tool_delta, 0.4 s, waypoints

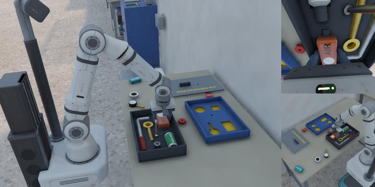R 54 772 1086, -3 97 26, -99 0 -14, 62. Base. Camera 813, -3 49 87, 100 7 0

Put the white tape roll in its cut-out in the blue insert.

R498501489500500500497
